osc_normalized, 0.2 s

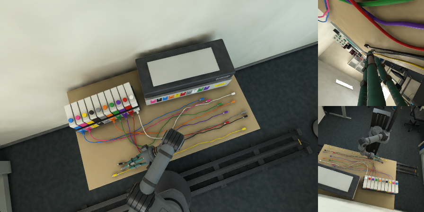R 347 149 42, -7 90 -43, 4 -43 -90, 27. Base. Camera 316 -45 1303, 26 -8 -96, -32 -95 -1

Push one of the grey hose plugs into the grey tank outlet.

[0.004, 0.101, -0.053, -0.001, -0.003, -0.012, 0.57, 0.000, 0.000, 0.000]
